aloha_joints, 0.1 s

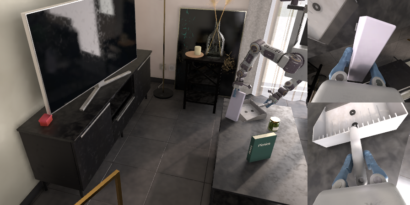R joints 158 146 -41 89 7 2 5, 193 -110 444, 45 59 -67, 79 -61 0, 21. L joints 108 -13 15 92 25 -17 3, 382 160 602, 2 25 -97, 12 96 25, 29. Torso joints 303. Base. Camera -217 1998 1648, 53 -67 -52, -79 -61 -1
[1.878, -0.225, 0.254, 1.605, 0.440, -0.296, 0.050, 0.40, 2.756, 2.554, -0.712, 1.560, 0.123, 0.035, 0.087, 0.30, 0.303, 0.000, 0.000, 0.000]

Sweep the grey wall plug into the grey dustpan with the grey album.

[1.893, -0.253, 0.321, 1.666, 0.481, -0.218, -0.087, 0.00, 2.756, 2.555, -0.712, 1.559, 0.122, 0.032, 0.086, 0.19, 0.303, 0.000, 0.000, 0.000]
